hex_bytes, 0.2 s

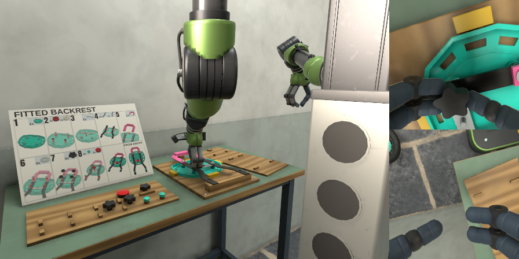R 428 104 1022, 0 100 0, -90 0 -44, 23, tips 0 -20 129, 12 20 131, -12 20 131. L -2 315 881, 0 100 -1, -23 1 97, 18, tips 0 18 128, 12 -17 129, -12 -17 129. Base. Camera 355, 0 19 98, 100 0 0

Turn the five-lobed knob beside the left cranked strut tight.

800800800800800800D0F8008008008008008008008008008027F57FF7F28007BFD4680083580F8007D68028007D7804800800800
